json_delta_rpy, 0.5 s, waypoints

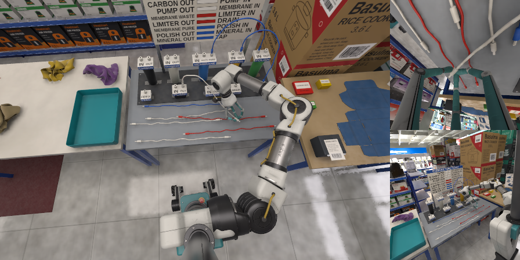R 533 -333 831, -37 -38 -85, 60 -79 10, 6, tips 0 -12 198, 2 7 196, -5 7 197. Base. Camera 158 -17 1737, 35 -5 -93, -16 -99 0

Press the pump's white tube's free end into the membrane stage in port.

{"arm": {"position": {"x": 71.3, "y": 48.4, "z": 71.6}, "rotation": {"roll": 4.3, "pitch": -22.6, "yaw": -5.4}, "grip": 0.32, "thumb": {"thumb_x": 0.0, "thumb_y": 36.8, "thumb_z": -18.2}, "index": {"index_x": -35.4, "index_y": -26.3, "index_z": -24.6}, "middle": {"middle_x": 38.5, "middle_y": -26.3, "middle_z": -25.8}}, "base": {"forward": -0.1, "left": 0.1, "turn_left": 0.0}}
